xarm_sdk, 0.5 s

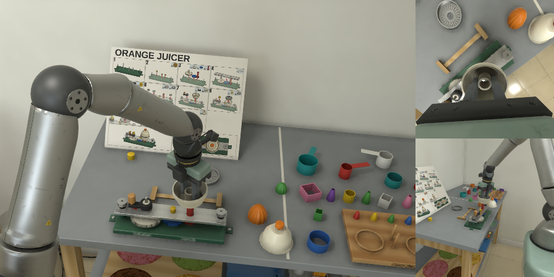R 446 -269 138, 9 -6 -99, -57 -82 0, 29. Base. Camera -473 -351 990, 81 4 -59, 9 -99 5
arm.set_servo_cartesian([446.4, -269.1, 138.0, 180.0, -6.1, -34.9])
arm.set_gripper_position(224)
base.move(0.0, 0.0, 0.0)

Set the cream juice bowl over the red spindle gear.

arm.set_servo_cartesian([450.5, -271.3, 133.1, 180.0, -2.9, -34.9])
arm.set_gripper_position(177)
